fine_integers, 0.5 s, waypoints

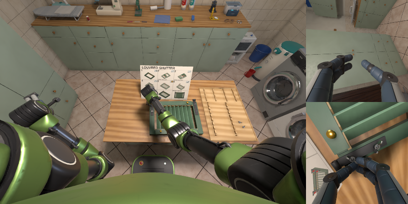R 571 36 65, -14 6 -99, -94 30 15, 0, tips 0 -5 144, 12 6 145, -12 3 145. L 391 590 422, 64 72 -26, -20 -17 -96, 20, tips 0 19 146, 12 -18 147, -12 -18 147. Base. Camera 99 3 931, 49 1 -87, 2 -100 0
57138,3596,6539,18015,-24696,-2035,0,0,-507,14430,1151,586,14547,-1152,307,14491,39067,59003,42211,-17252,6987,-4802,2009,0,1888,14565,1151,-1831,14706,-1152,-1831,14706,0,0,0

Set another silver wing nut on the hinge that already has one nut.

58952,2831,6414,916,-31408,-2237,43,0,-134,14295,1152,-98,14252,-1152,-30,14338,39117,59051,42180,-17242,6991,-4794,1995,0,1880,14569,1151,-1819,14711,-1151,-1819,14711,-1,5,2
